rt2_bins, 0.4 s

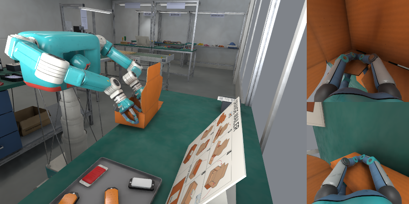R 562 -112 42, 66 1 -75, -61 59 -53, 13, tips 0 -4 124, 5 0 122, 0 22 120, -19 0 121. L 530 137 30, 66 5 -75, -50 -71 -49, 1, tips 0 6 122, 7 0 123, 0 -8 123, -7 0 122. Base. Camera 933 -836 475, -34 86 -37, 92 39 5

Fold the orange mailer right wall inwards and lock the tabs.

0 128 127 120 128 128 128 255 128 122 135 137 128 139 128 139 134 117 127 137 128 128 128 128 128 128 255 128 128 128 128 128 128 128 128 128 128 128 128 128 128 128
